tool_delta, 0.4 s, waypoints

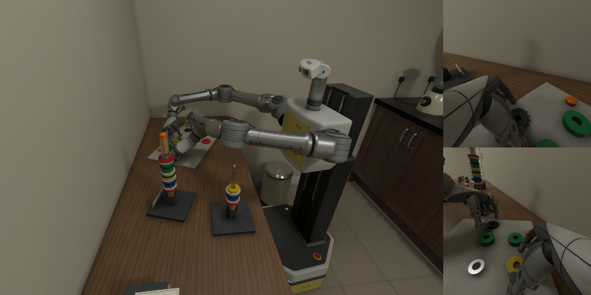R -270 679 1192, 39 87 -30, -60 0 -80, 27, tips 15 21 122, 17 81 123, 7 47 81, -11 43 71. L -240 680 1018, -40 87 30, 61 0 80, 32, tips 14 -18 124, 16 -84 124, 7 -47 80, -11 -44 71. Base. Camera 710, 1 52 85, 100 -2 0

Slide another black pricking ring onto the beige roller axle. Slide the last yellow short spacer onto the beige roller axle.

R497500509500500500501t500500500i500500500m500500500r500500500 L498501510500500500500t500500500i500500500m500500500r500500499 B500500500
